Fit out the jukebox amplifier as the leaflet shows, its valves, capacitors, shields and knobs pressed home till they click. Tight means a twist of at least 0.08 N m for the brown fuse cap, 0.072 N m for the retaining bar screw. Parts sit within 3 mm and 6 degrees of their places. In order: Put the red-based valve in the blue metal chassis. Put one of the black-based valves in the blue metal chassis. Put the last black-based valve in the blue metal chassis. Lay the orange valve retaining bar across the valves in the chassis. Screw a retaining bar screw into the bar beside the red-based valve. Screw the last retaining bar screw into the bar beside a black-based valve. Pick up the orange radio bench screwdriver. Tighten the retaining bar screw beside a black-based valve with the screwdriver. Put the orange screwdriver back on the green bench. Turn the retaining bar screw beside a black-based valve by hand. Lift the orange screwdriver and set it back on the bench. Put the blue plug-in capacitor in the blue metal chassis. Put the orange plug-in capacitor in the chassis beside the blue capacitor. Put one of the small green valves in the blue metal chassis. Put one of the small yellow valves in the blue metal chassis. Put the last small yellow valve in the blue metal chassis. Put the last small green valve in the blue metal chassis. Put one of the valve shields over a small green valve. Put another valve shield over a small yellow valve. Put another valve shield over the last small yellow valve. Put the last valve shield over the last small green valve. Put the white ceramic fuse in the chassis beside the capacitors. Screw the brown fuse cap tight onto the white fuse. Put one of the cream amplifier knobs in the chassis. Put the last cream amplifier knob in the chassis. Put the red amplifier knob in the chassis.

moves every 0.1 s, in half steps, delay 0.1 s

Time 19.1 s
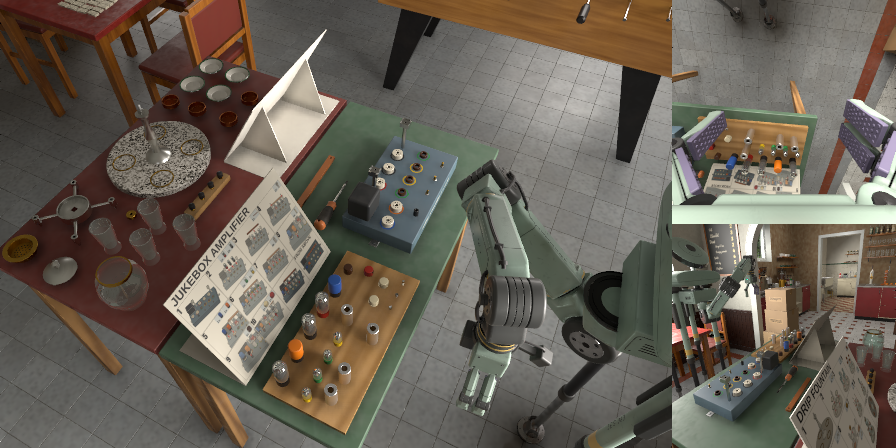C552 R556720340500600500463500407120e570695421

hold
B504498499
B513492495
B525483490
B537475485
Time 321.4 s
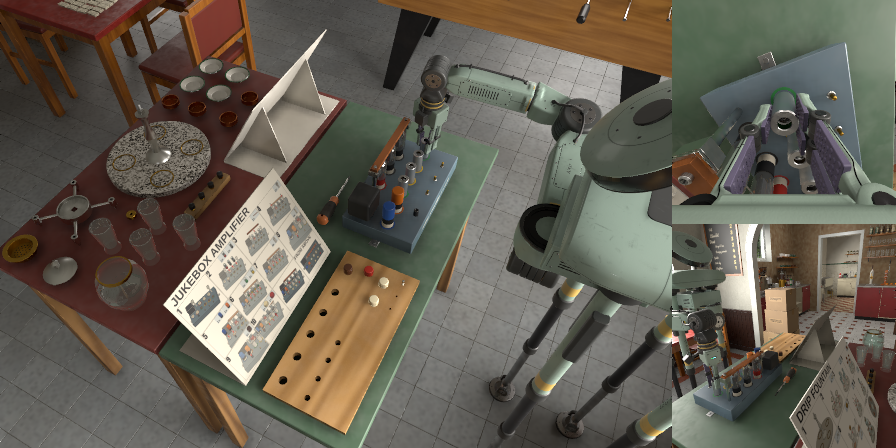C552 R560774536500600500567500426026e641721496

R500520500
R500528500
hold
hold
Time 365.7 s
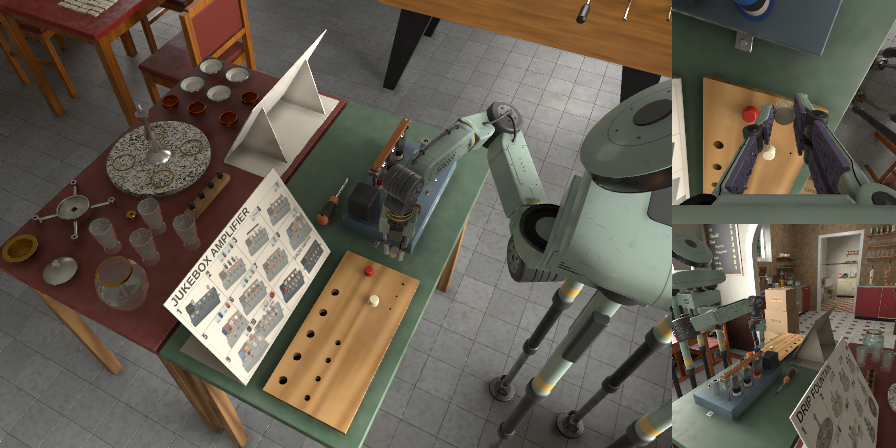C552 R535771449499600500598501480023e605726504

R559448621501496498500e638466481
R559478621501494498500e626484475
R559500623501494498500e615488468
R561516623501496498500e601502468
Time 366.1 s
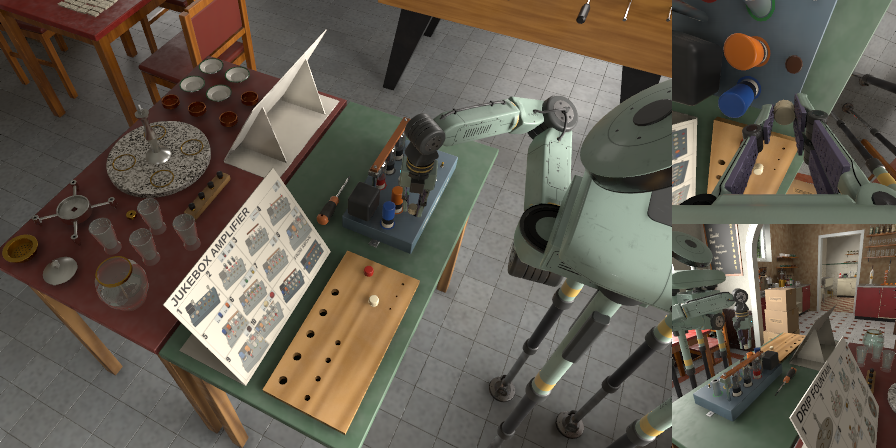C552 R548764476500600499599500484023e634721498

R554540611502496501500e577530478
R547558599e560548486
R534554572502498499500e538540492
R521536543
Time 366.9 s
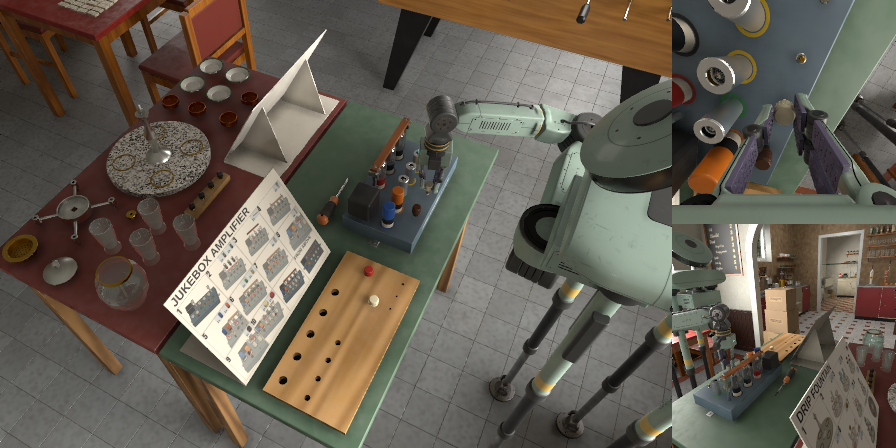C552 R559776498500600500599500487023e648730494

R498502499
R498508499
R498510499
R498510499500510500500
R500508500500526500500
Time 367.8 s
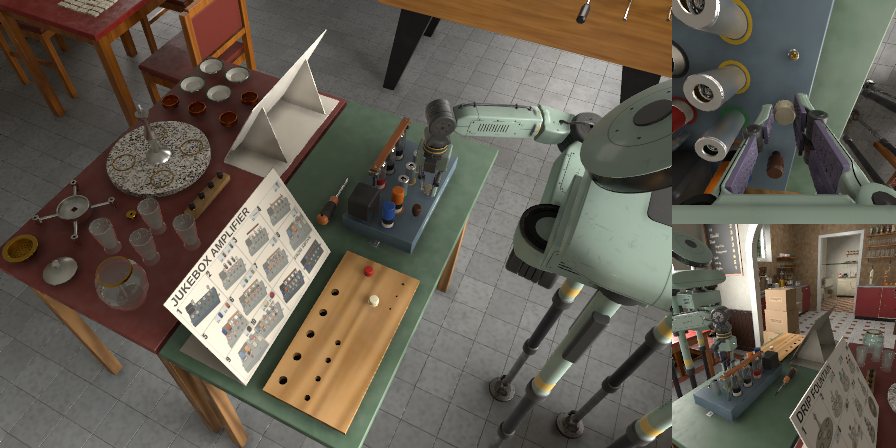C552 R559778498500600500592500461023e648729494

R501502498499536502500
R500502500500536500500e503488497
R500502500500536500500
R499500502500536500500
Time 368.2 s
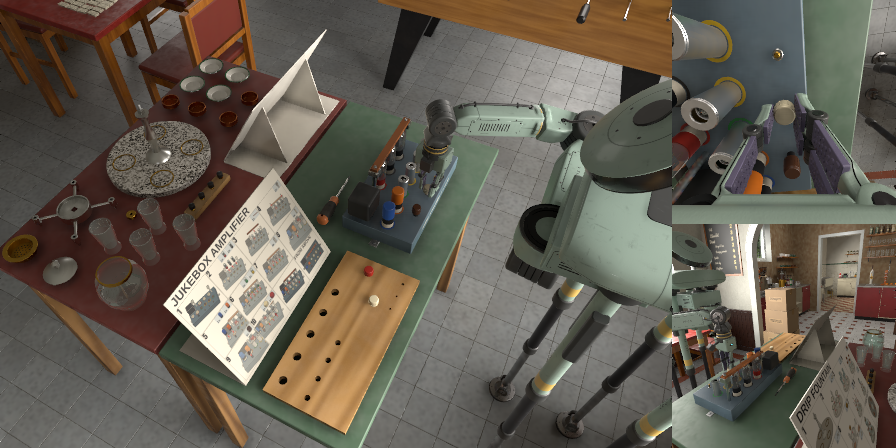C552 R559779498500600500578500437023e649727493

R499504502500526500500
R500508500
R500512500e502500499
R500512500e502500499
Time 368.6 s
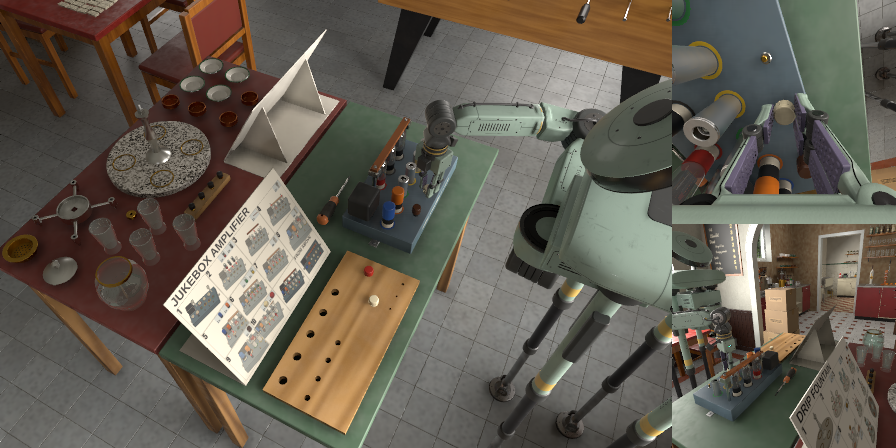C552 R559780498500600500567500426023e649727493

R500512500
R500512500
R500518500
R500522500
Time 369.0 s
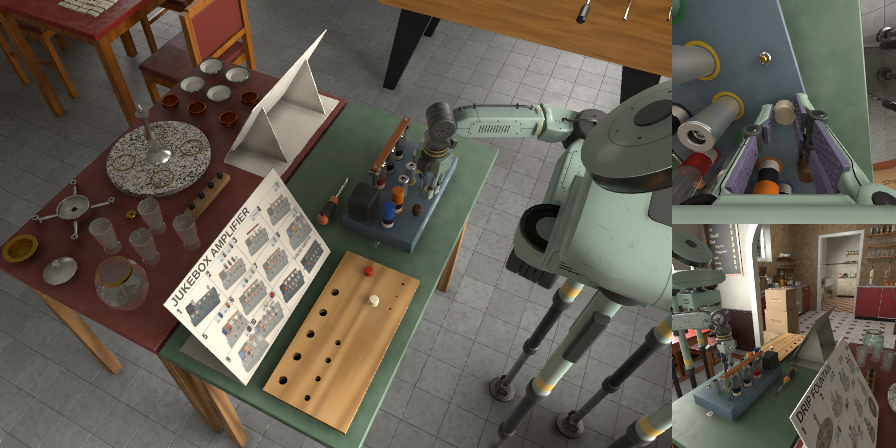C552 R559781498500600501567501426023e649727493

R499500502
R499498502
hold
hold
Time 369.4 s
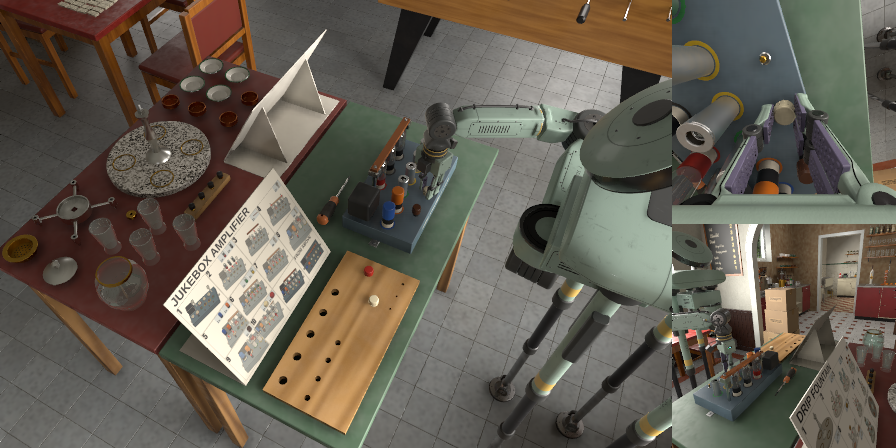C552 R559781498499600501568501426023e649727493

hold
hold
R499496502500500500513
hold
R500496500498500499500
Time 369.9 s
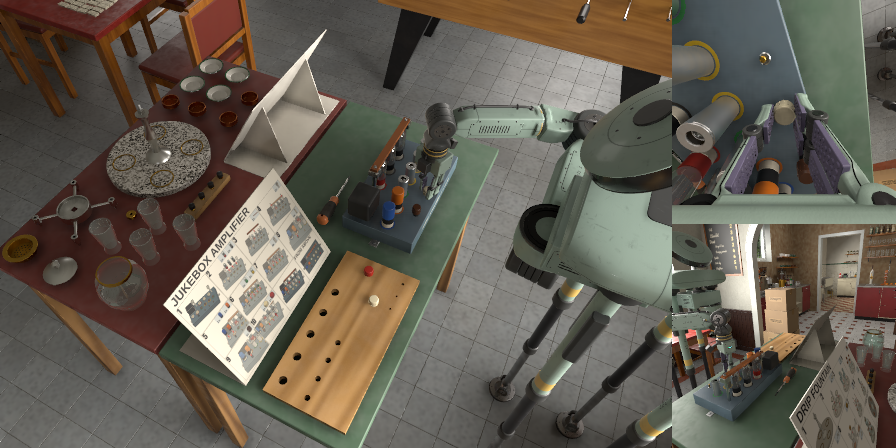C552 R559781499499600501567501426025e650727493

hold
hold
hold
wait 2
R499482496
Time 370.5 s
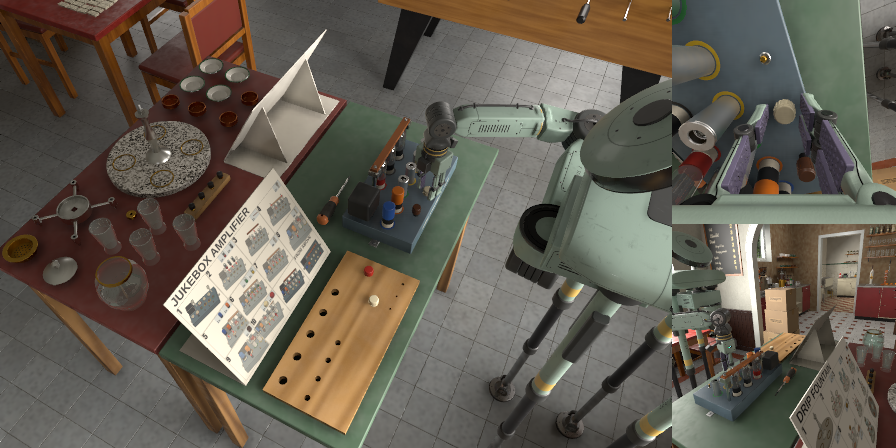C552 R559780498500600500567500426036e649727493

R499462487
R500454463500498500500e498470493
R498458435500494500500e496466493
R486474409500492500500e481472501
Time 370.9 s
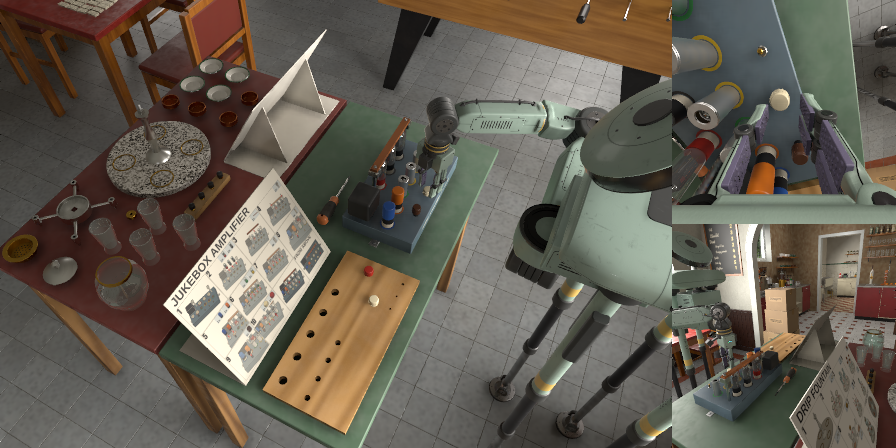C552 R559773493499600500568501427036e649722492

R474492387500490500503e462474510
R462502379500488500500e436472519
R449506379498486499500e412468525
R437514384498482499500e386472528
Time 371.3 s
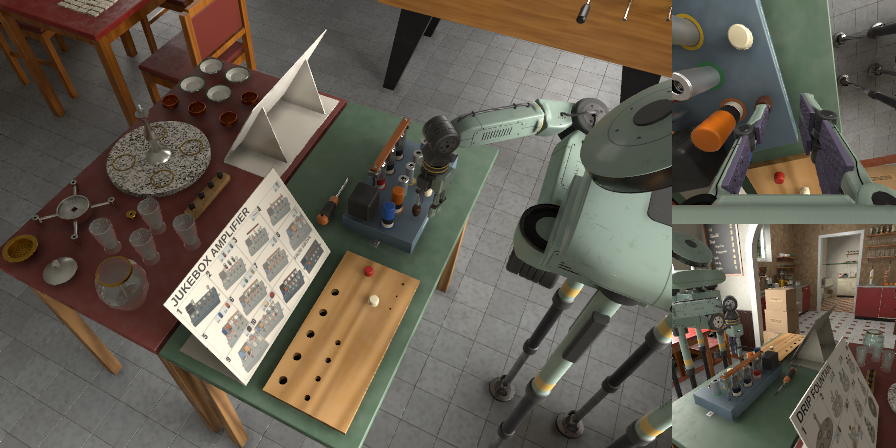C552 R552771468500600501574501433036e636715496

R433522392498480499500e363504534
R428530394498480501500e351514528
R422536393498482501500e341502509
R421534397498486501500e339518496
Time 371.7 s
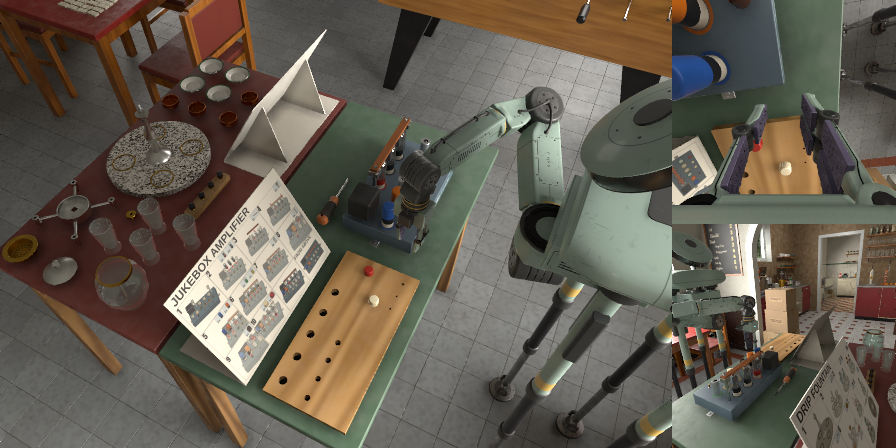C552 R537776445500600501583500444039e603714500

R425530398499486502500e342530484
R432528402499488502500e361518471
R445522416499492502500e390502462
R462514437498494501500e426498468
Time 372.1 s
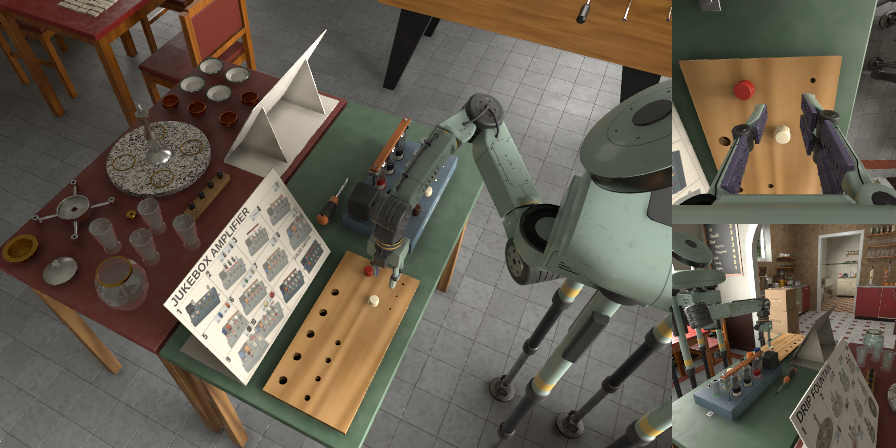C552 R522783423500600501588500452039e573717494

R477508462
R488504484
hold
hold
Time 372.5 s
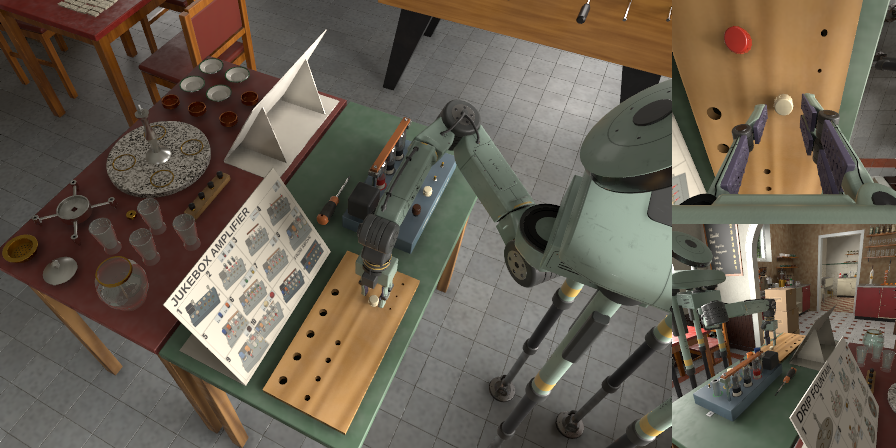C552 R518784416500600500589500454039e567717492

hold
R500514500
R500528500
R502530501
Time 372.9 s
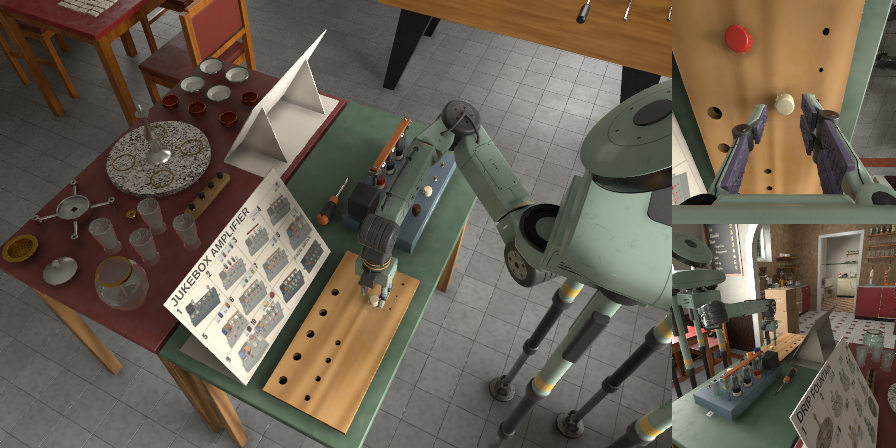C552 R518786416500600500589500454039e567719492

R499520502500498500473
R500510500
R500506500
hold
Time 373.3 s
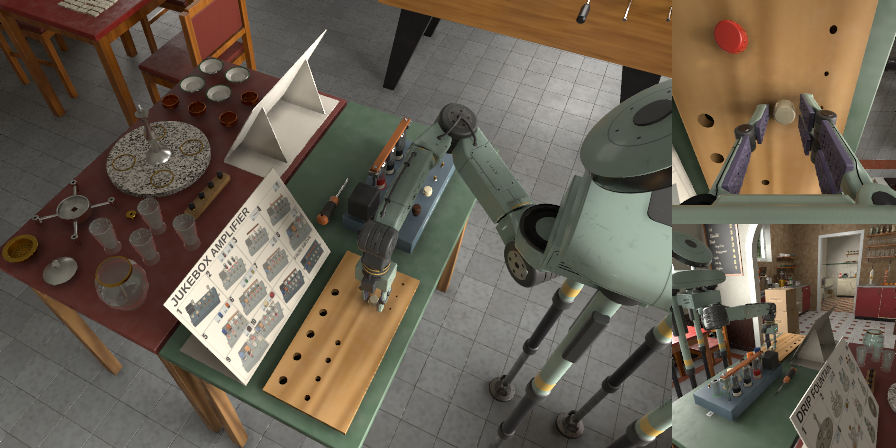C552 R518790416500600500589500454028e566720493

hold
R508482515
R517458536
R533428568502496501500e585476528
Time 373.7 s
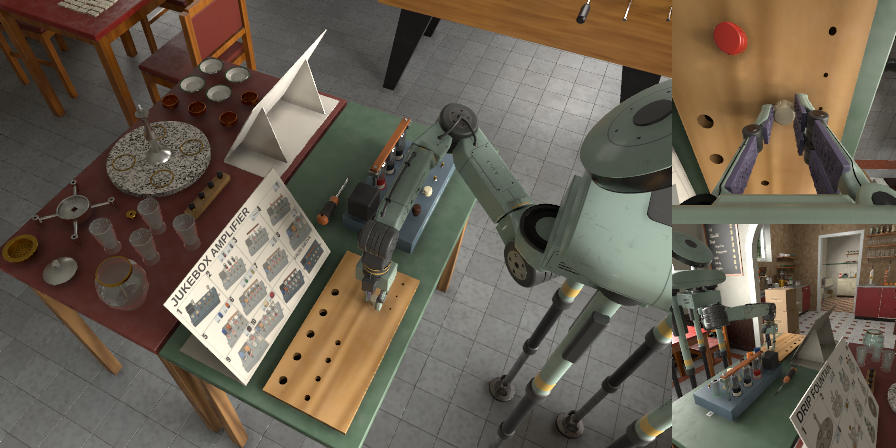C552 R519787419500600500589500454023e571719495

R547410592502492501500e617478533
R556418611500492500500e635498536
R558444616501490498500e631518529
R559472621501486496500e627536522
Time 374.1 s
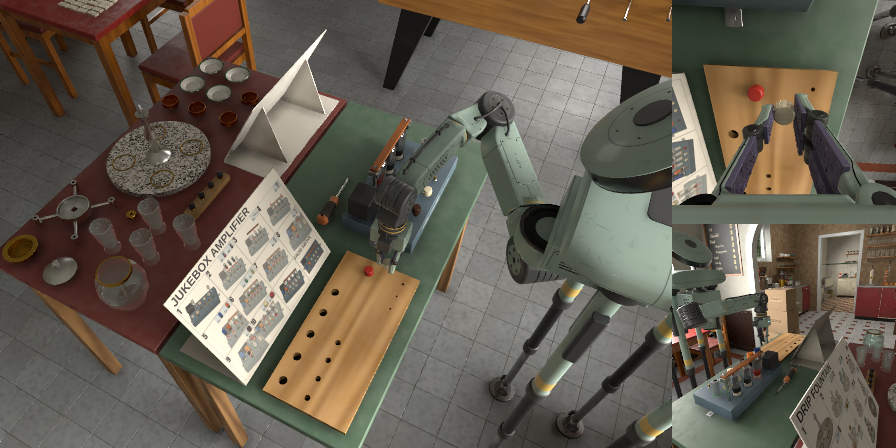C552 R529770439498600500591501459023e600719502

R561490621501484496500e624538510
R562498624501484498500e631518494
R562500624502482499500e631498479
R559502621502482499500e612496472
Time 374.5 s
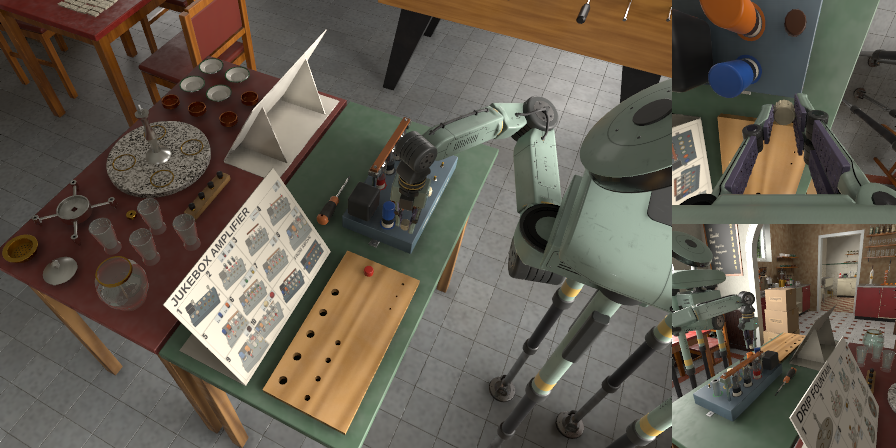C552 R543768466499600499595500470023e628724501

R561502623502484499500e602490464
R561504623502486499500e589494465
R559508621502488499500e568512474
R554522611502490501500e551530483
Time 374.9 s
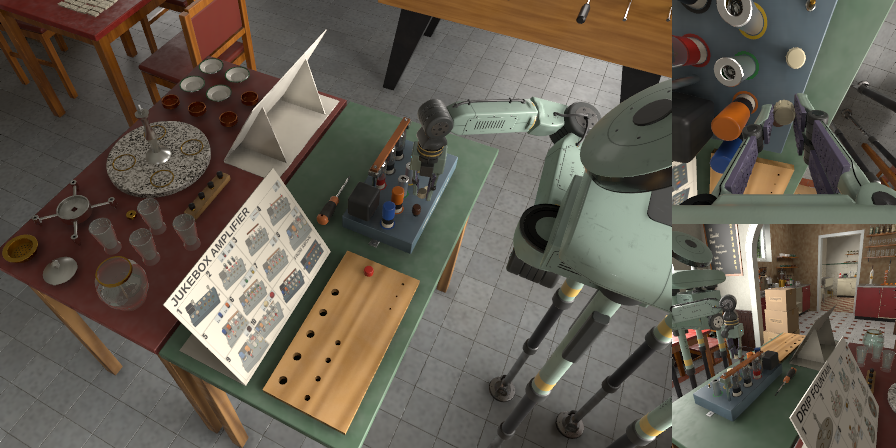C552 R556768492499600500598501482023e647725494

R549536599502492501500e539536488
R535532568
R521524543502498499500
R509512521
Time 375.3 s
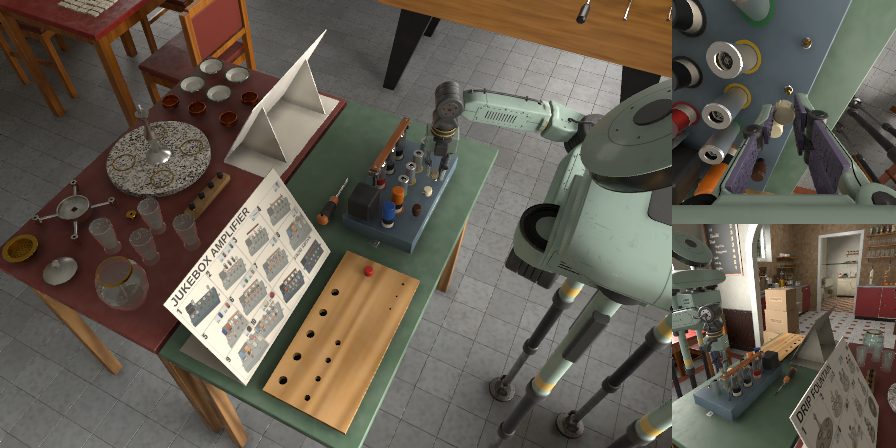C552 R565774510499600500599501486023e653731492

hold
hold
hold
R500504500
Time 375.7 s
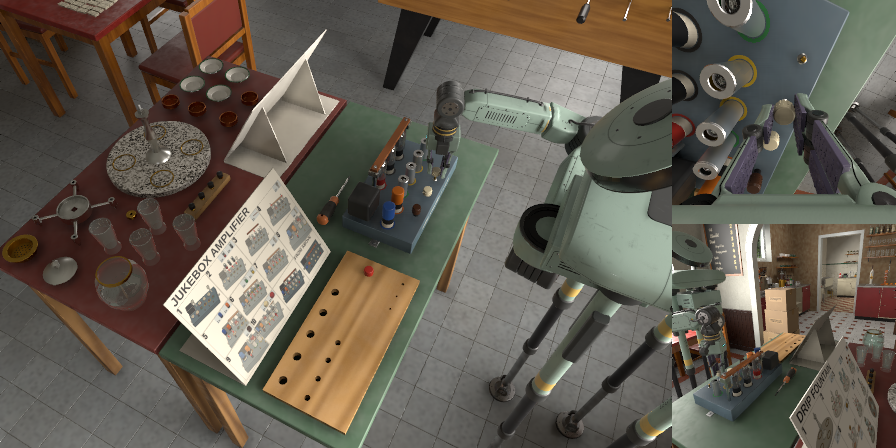C552 R566775512500600501599500487023e653731492

R500508500
R500510500
R500510500500506500500
R501510498500520500500
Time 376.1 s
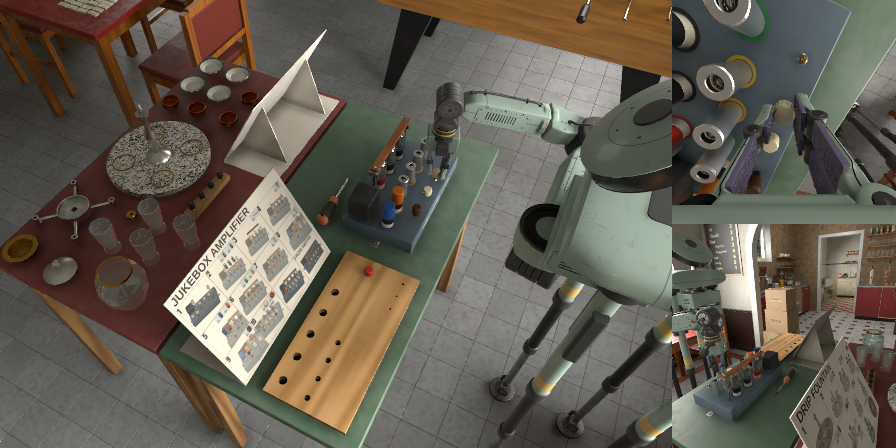C552 R566777512500600501599500486023e653732492

R500506500500532500500e503490497
R499502502500536500500
R498504501500538500500
R498504499500538500500
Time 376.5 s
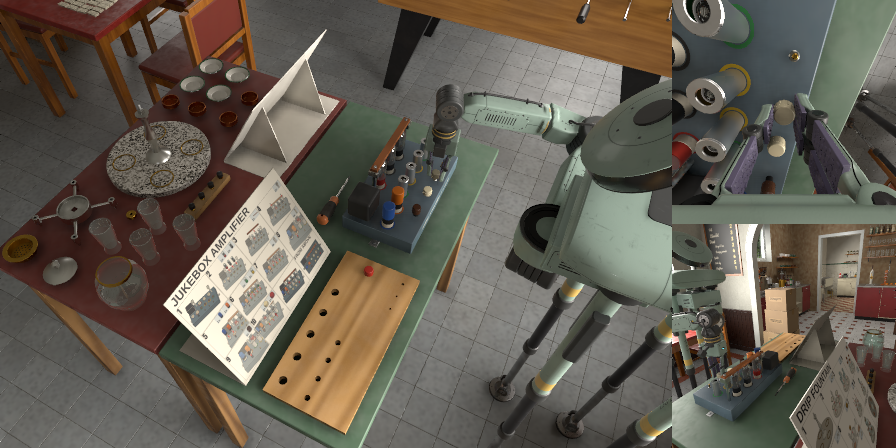C552 R566778512500600500593500463023e653731492

R501502498500536500500
R501500498499536502500e504488495
R502500501499536502500
R501500502500536500500
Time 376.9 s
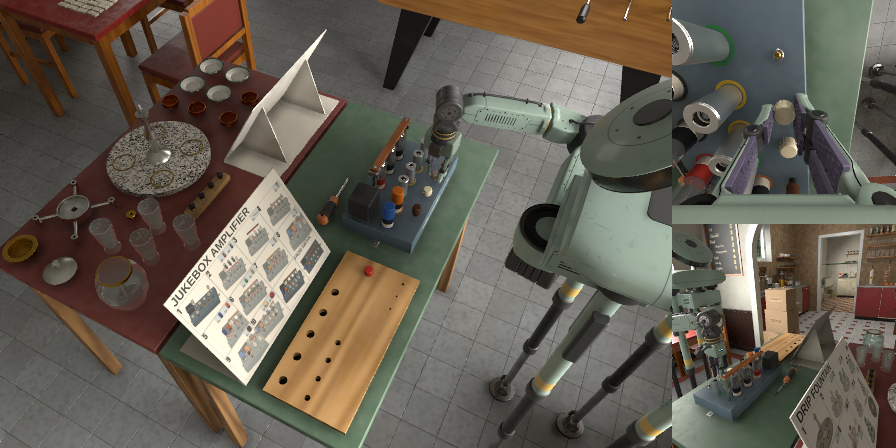C552 R566778512499600500579501439023e654729491

R499504504500528500500
R499508502500514500500
R499510502
R499512502
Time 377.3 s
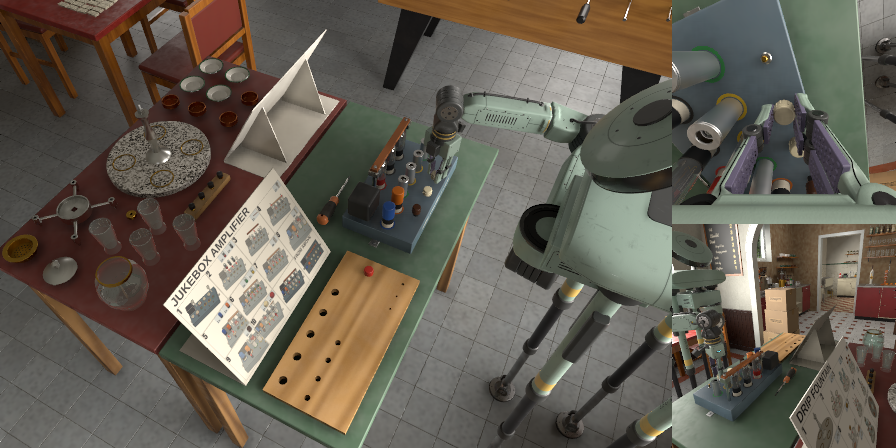C552 R566780512500600500568500427023e654729491

R500512500500500500500
R500512500
R500516500
R500520500e500502500
